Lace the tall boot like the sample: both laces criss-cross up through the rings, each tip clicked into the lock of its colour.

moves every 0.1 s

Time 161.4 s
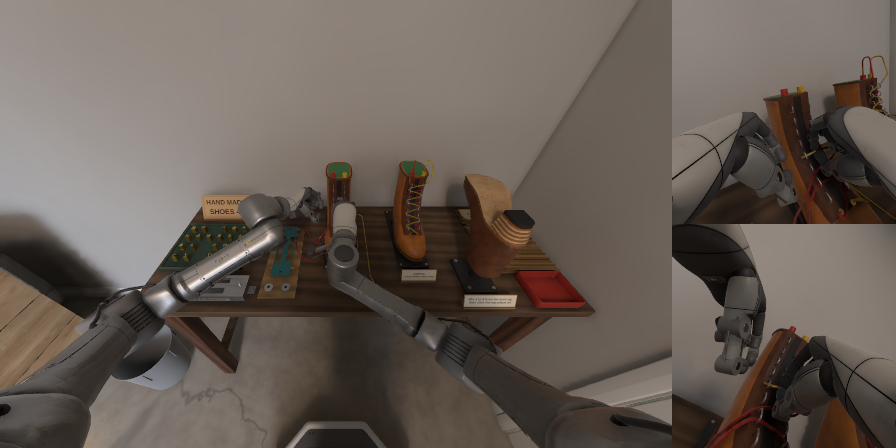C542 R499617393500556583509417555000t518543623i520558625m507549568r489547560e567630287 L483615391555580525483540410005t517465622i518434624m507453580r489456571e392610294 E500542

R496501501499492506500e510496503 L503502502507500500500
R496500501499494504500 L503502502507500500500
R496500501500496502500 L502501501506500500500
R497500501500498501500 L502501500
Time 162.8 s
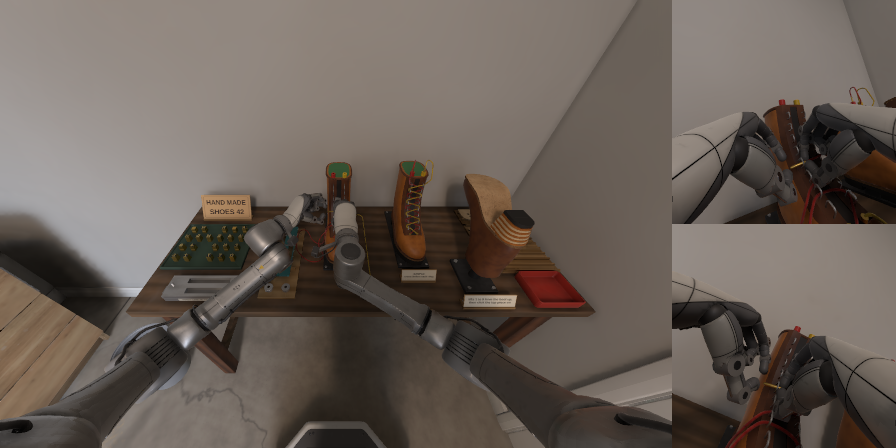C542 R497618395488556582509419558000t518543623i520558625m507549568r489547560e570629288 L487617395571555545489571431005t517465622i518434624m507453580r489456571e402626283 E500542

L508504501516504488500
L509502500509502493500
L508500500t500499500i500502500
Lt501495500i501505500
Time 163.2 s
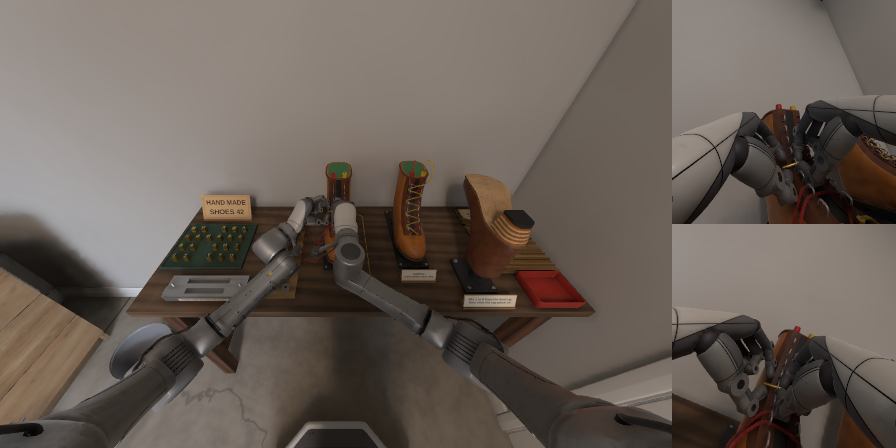C542 R497618395488556582509419557000t518543623i520558625m507549568r489547560e569629288 L490618395578539550496582442004t517465622i519434624m507453580r489456571e410630281 E500542

hold
Lt501495500i501505500
Lt501495500i500505500
Lt501495500i500505500
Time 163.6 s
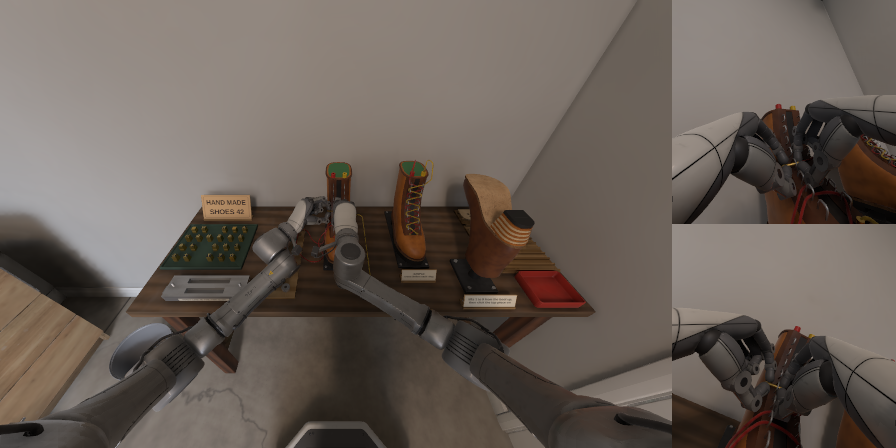C542 R497618395488556582509419557000t518543623i520558625m507549568r489547560e569629288 L490618395578539550496582442000t518459622i519440624m507453580r489456571e410630281 E500542

Lt501495500i500505500
Lt500498499i500503498
Lt500494497i501507496m500499498r500500497
Lt501489495i502511493m500500496
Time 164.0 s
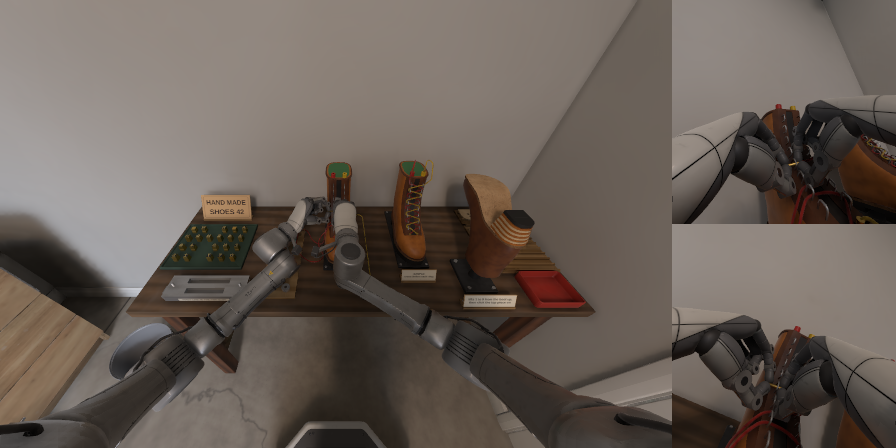C542 R497618395488556582509419557000t518543623i520558625m507549568r489547560e569629288 L490618395578539550496582442000t518457622i519442624m507453579r489456570e410630281 E500542

Lt501489495r500500497
Lt501489496m500500497r500500497
Lt501489496i502510495m500500497r500500497
Lt501489496m500500497r500500497
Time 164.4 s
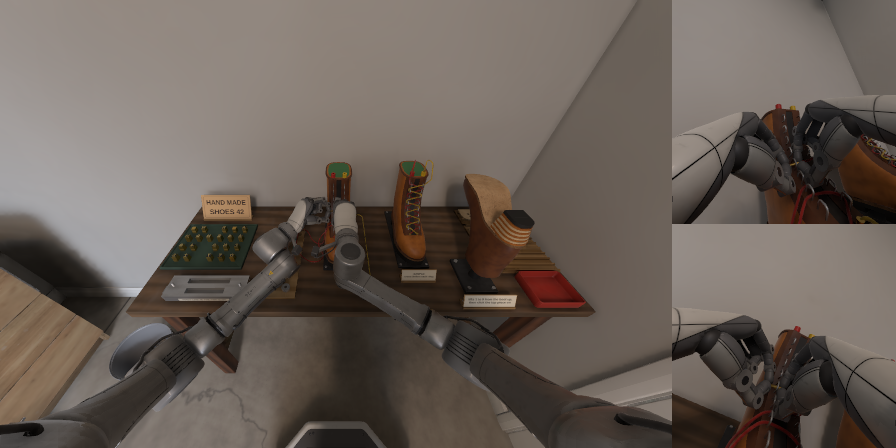C542 R497618395488556582509419557000t518543623i520558625m507549568r489547560e569629288 L490618395577539550496582442000t519456622i519443623m507453574r489456566e410630281 E500542

Lt501489495m500500497r500499497
Lt500493497i501507496m500500497r500499497
Rt501507497 Lt500496498i501504498m500500497r500499497
Rt500503498i500497497m500499503r500498503 Lt500496498m500500497r500499497
Rt499497499i499503499m500499506r500497507 Lt500496498m500499498r500499498
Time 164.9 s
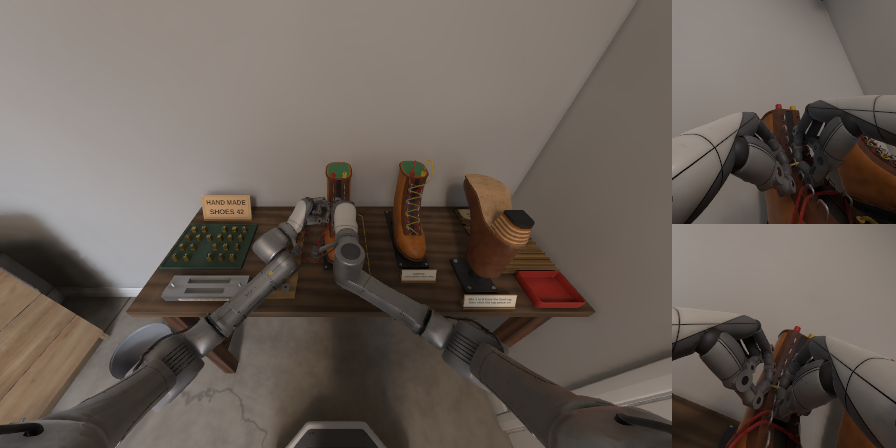C542 R497618395488556582509419557000t518543622i520558624m507548568r489547560e569629288 L490618395577539550496582442000t519456622i520443624m507453570r489455562e410630281 E500542

Rt499493500i499507500m500499511r500497510 Lt500496498r500499499
Rt499492500i499508500r500498509
Rt499493500 Lt500494498i500505498m499499499
Rt499495501i499502500m500500502r500500502
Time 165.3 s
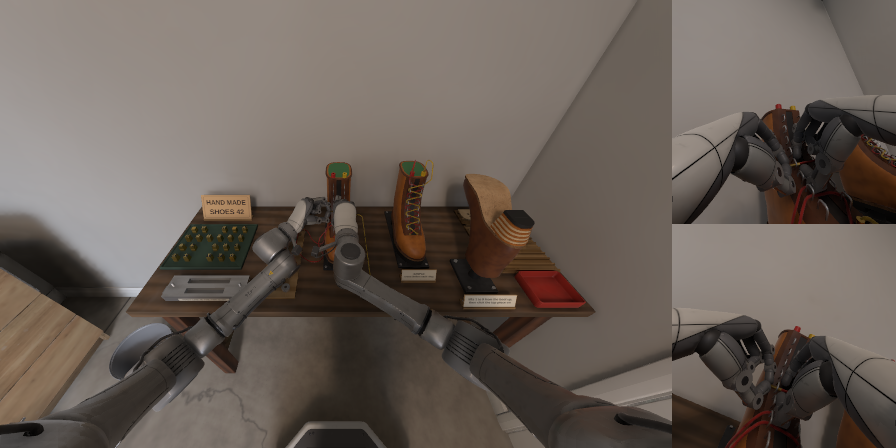C542 R497618395488556582509419557005t517536622i519566624m507547579r489543571e569629288 L490618395578539550496582442000t518457622i520443624m507452569r489454561e410630281 E500542

Rt499496501m500500502
hold
R501498497t500498500 L500500499
R501497495t500499500 L498499499
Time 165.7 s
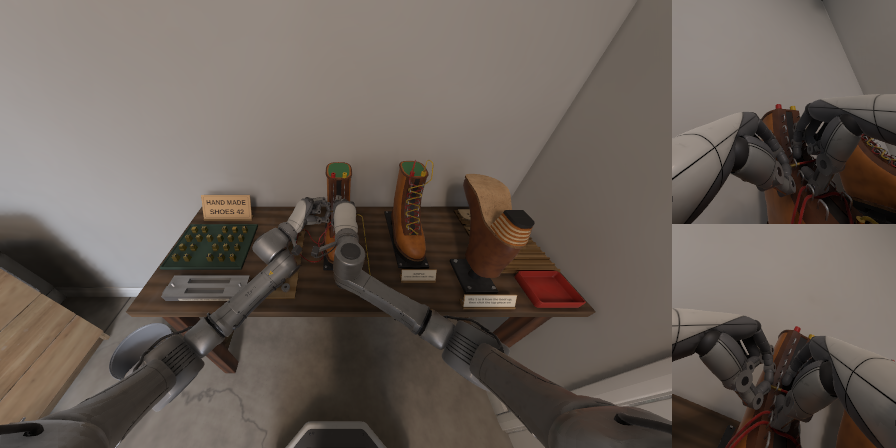C542 R497617394488556582509419558008t517533622i518567624m507547580r489543572e570629288 L490618395578539550496582442000t518456623i519443624m507451568r489454561e410630281 E500542

R501494493t500501500 L494499498499498501500
R501492490500499500500t500502500 L491498497499496502500
R499491489499497500500 L487496495498492505500
R495491489498494501500t500502500 L483495493496489507500
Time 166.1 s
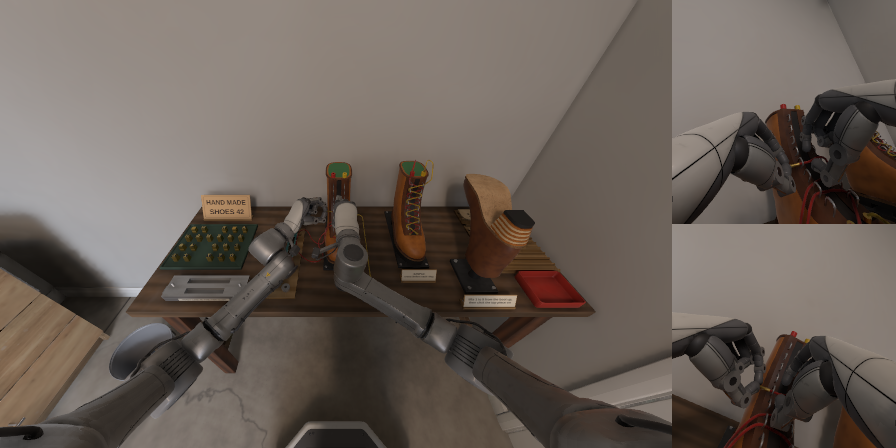C542 R497615391487557581509419558007t517534622i518567624m507547580r489543572e571630286 L487618395574542552496581441000t518456623i519443624m507451568r489454561e410632277 E500542

R490492491497489502500 L479493490495487508500
R487494493496485503500 L478492488495486509500t500495497
R486496497496486502500e514489510 L478491488496487509500t500495497
R486498499496489502500 L480492489497489507500t500495497
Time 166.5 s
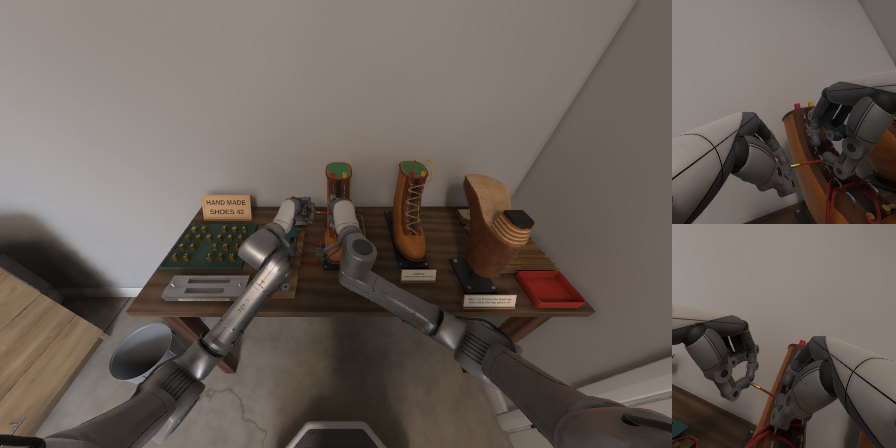C542 R490613388471561574499423563006t517535623i518567624m507547580r489543572e576627289 L476615391555555562499575434000t518457622i519443624m507451568r489454561e412637269 E500542

R489500500498494501500 L485494492497492505500t500494498
R493499500 L491496494498495503500t500494498
R497499500500499500500 Lt500494498
L500498499500499501500t500494497
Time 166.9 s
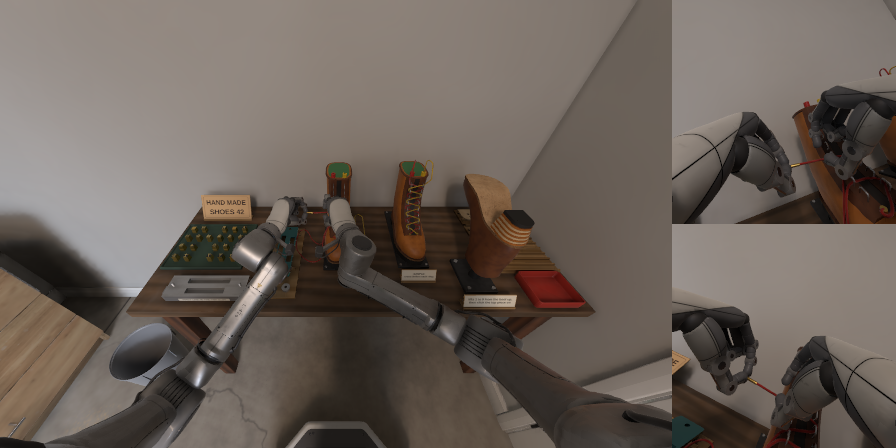C542 R487613388466562571496424565006t517535623i518567624m507547580r489543572e576626290 L471614389547560565501573432000t518457623i519443624m507451568r489454561e413638267 E500542

Lt500494497m500500501
R500499499 L500499499t500494497
Lt500494498
R499501501 Lt500494498
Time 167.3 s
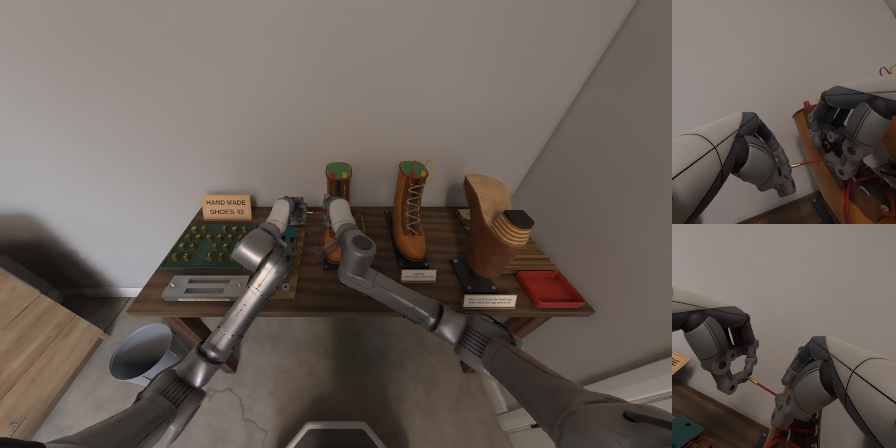C542 R487613388466562571496424565006t517535623i518567624m507547580r489543572e576626290 L471614389546560565501573432000t518457623i519443624m507451569r489454561e413638267 E500542

R498503503500501498500 Lt500494498
R497505506501501497500 Lt500494497
R496506507501500497500 Lt500494497
R496506506501500497500 Lt500494497
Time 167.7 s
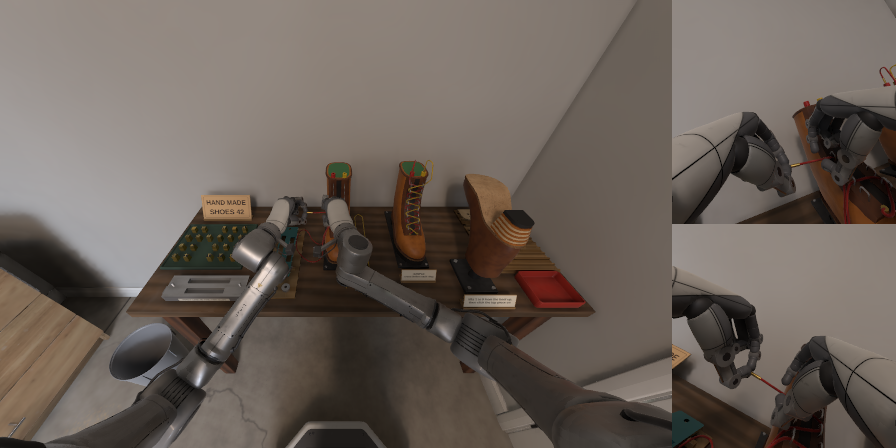C542 R486616391468562571494424564006t517535623i518567624m507547580r489543572e574625291 L471614389546560565501573432000t518456623i519443624m507451569r489454561e414638267 E500542

R497503503 Lt500494497
R499501501 Lt500494497
Lt500494497
Lt500494497
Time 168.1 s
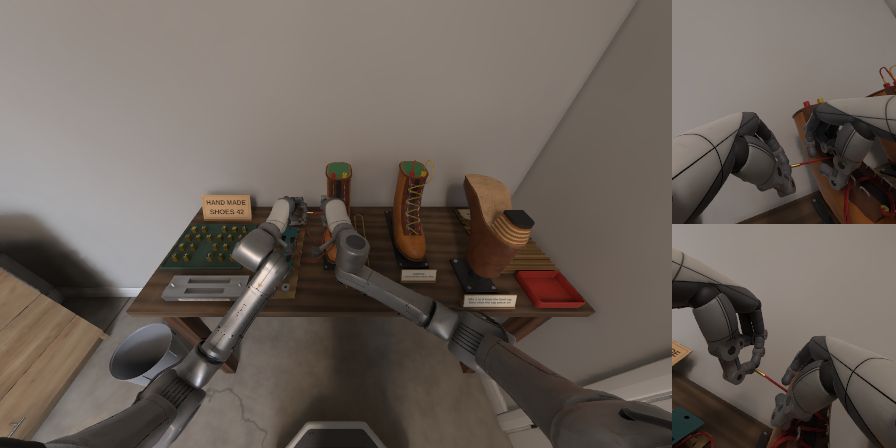C542 R485617392469562572493423564006t517535623i518567624m507547580r489543572e573625292 L471614389546560565501573432000t518457623i519443624m507451569r489454561e414638267 E500542

Rt500503500i500497500 Lt500494497
Rt501505500i501494500 Lt500494497
Rt501505500 Lt500494498
Rt501506500i501494500 Lt500494498
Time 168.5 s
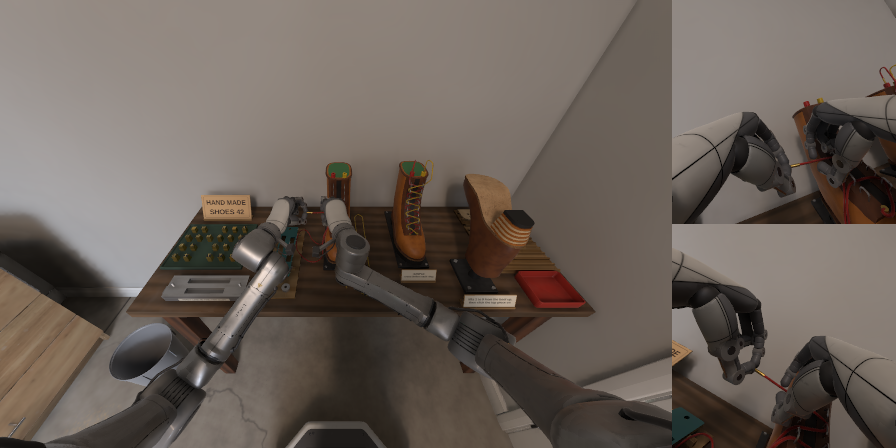C542 R485617392469562572493423564000t518539623i519562624m507547580r489543572e573625292 L471614389546560565501573432000t518457622i519443624m507451569r489454561e414638267 E500542

Rt501505500i501494500 Lt500494498
Rt501505500i501494500 Lt499494497
Rt501506500i501494499 Lt499494497
Rt501507499i500493498 Lt499494497
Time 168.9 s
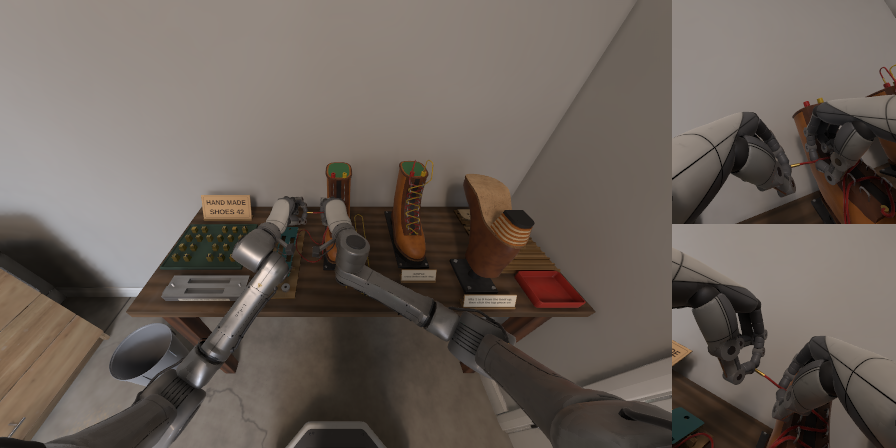C542 R485617392469562572493423564000t518542624i520559626m507547580r489543572e573625292 L471614389546560565501573432000t518457623i519443624m507451569r489454561e413638267 E500542

Rt501505498i501494497m500500499 Lt499494497
R504499500t501509496i501490495m500500497r500500497 Lt499494497
R506500501t501510495i502490494m500500496 Lt499494497
Rr500500497 Lt499494497
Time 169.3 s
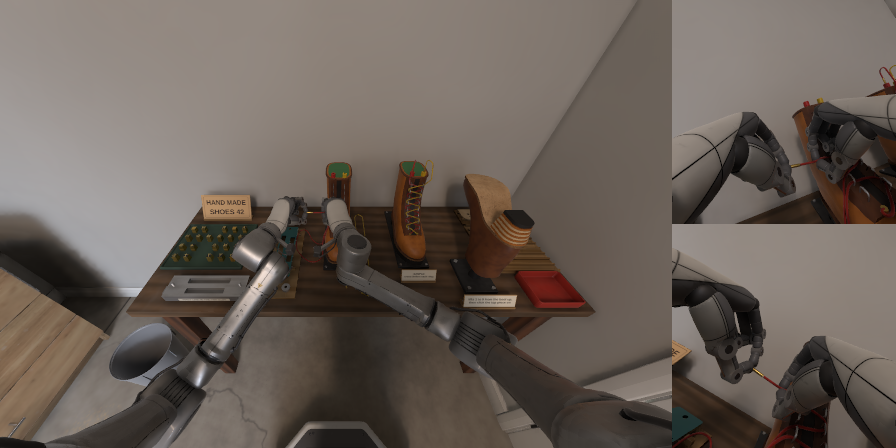C542 R486617393469562572493423564000t518543624i519558625m507547578r489544569e573625292 L471614389546560565501573432000t518457623i519443624m507451569r489454561e414638267 E500542

R503500500t501510496m500500497r500500497 Lt499493497i501506497
Rm500500497r500500497 Lt499492496i501507496m500500499
Rm500500497r500500497 Lt500491496i502508496
Rm500500497r500501497 L500499499t500490495i502509494r500499499
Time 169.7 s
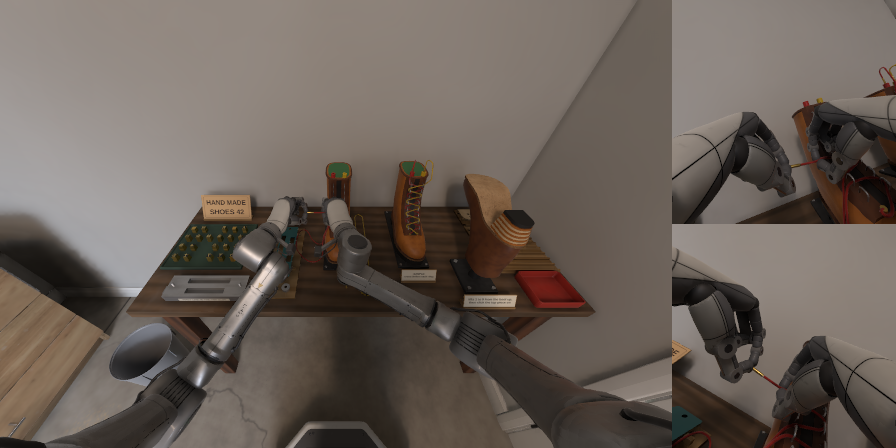C542 R486617393469562572493423564000t518543623i519558625m507547574r489544566e574625292 L471614389546560565501573432000t518456623i519443624m507451568r489454561e414639267 E500542

Rm500500497r500501497 Lt500490495
Rm500500497r500501497 Lt500489495i501510494
Rm500500497r500501497 Lt500489495i502510495
Rm500500497 L500499499t500489495i502510495
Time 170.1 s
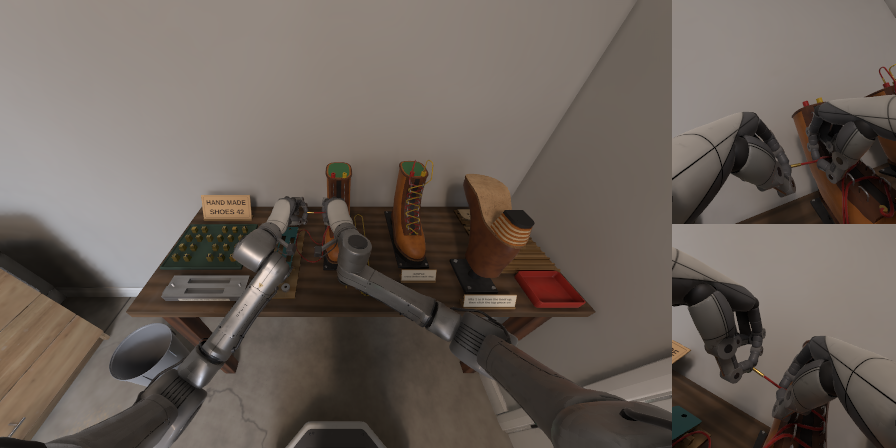C542 R486617393469562572493423564000t518543623i519558625m507548571r489545562e574625292 L471614389546560565501573432000t518456622i519443624m507451568r489453560e414639267 E500542

Rm500501497r500501498 Lt500489495
Rr500501499 Lt500489495
Lt500489495
Lt500490496i502509495
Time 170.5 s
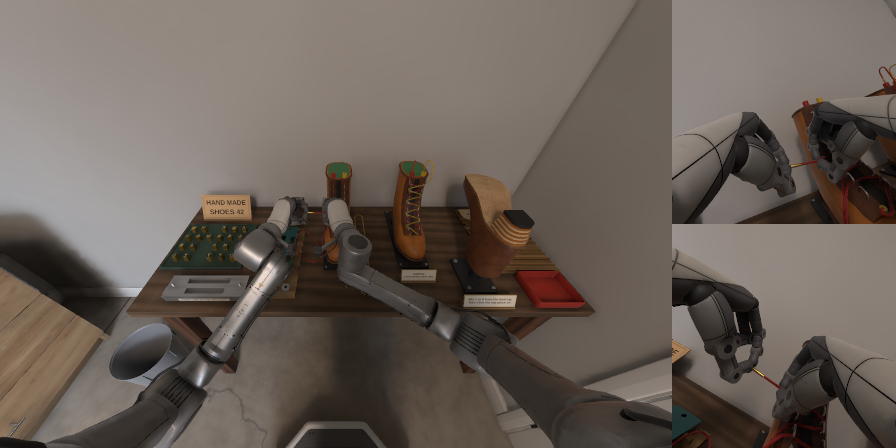C542 R486617393469562572493423564000t518543623i519558625m507549568r489546560e574625292 L472614389546560565501573432000t518456622i520443624m507451568r489453560e414639267 E500542

Lt500495498i501504498
Lt500501500i499500500
Li500499500
Li500499500
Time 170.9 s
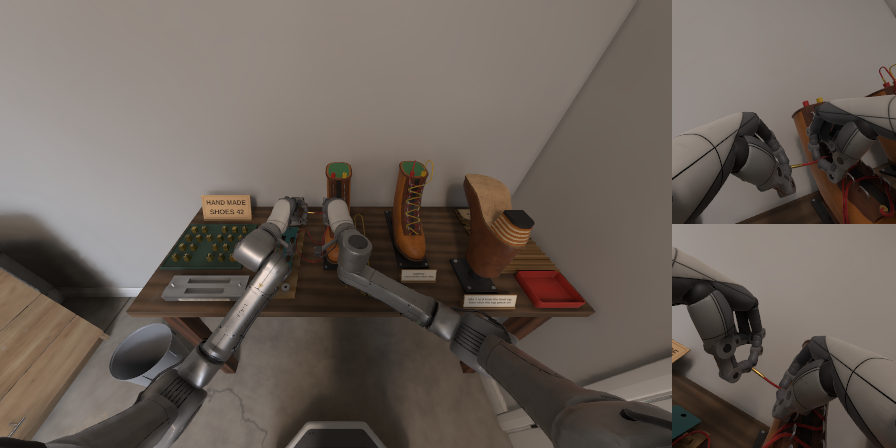C542 R487617393470563572493423564000t518543623i519558625m507549568r489546560e574625292 L471614389546560565501573432000t518457623i520443624m507451568r489453560e414639267 E500542

Lt500503500i500496500m500501503r500501503
Lt499506500i499494500m500501506r500503506
Lt499507500i498492500m500500506r500503507
Lm500500507r500502507
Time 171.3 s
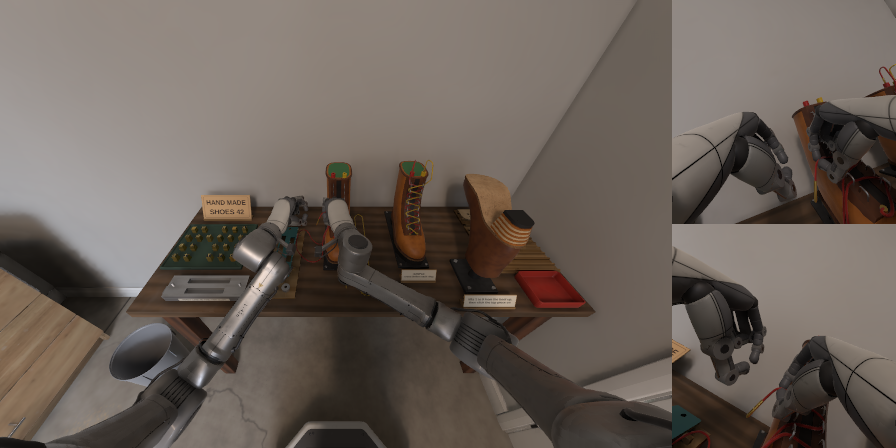C542 R487617393469563572493423564000t518543623i519558625m507549568r489546560e574625292 L471614389546560565501573432001t518462623i519437624m507452573r489456565e414639267 E500542

Lm500500503r500501505
Lm500500502r500500504
R500498498 L498498498m500500502
R499497497 L494496496
